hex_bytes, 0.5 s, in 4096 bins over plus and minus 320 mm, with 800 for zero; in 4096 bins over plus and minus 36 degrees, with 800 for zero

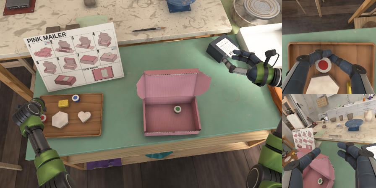R 312 609 436, -59 30 75, 81 20 55, 40, tips 0 -29 145, 12 28 147, -12 28 147. L -527 935 340, -31 95 1, 5 0 100, 8, tips 0 8 141, 12 -2 141, -12 -30 146. Base. Camera 1828, -3 90 44, 100 3 0

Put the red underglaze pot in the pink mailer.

8007FF7FC800800800AEF8008008008008008008008008006977FE5B16EF7FDB3BFFF8007F78038008008008008097FC800800800
